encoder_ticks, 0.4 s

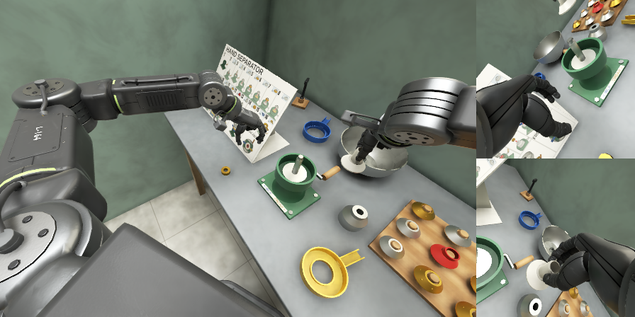R joints 121 31 -116 116 72 -70 94, 512 -79 1006, 0 0 -100, 100 -10 0, 18, tips 13 23 104, 20 54 105, 5 52 105, -8 36 47, -18 35 43. L joints 85 65 -90 112 88 -49 -4, 502 199 923, 0 0 -100, -64 77 0, 46, tips 12 -10 105, 20 -68 105, 5 -69 105, -8 -34 55, -18 -33 50. Torso joints 673. Base. Head 28 50. Camera 121 37 1338, 56 30 -77, 47 -88 0
3422,2404,733,3363,2865,1248,3115,18,13,23,104,20,54,105,5,52,105,-8,36,47,-18,35,43,3014,2783,1025,3318,3054,1485,2007,46,12,-10,105,20,-68,105,5,-69,105,-8,-34,55,-18,-33,50,673,0,0,2048,2365,2622

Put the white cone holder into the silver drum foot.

3422,2212,757,3275,2912,1275,3150,3,13,32,102,19,50,104,6,49,104,-8,36,47,-18,35,43,3014,2782,1025,3318,3054,1485,2007,46,12,-10,105,20,-69,105,5,-69,105,-8,-34,55,-17,-33,50,673,0,0,2048,2365,2622
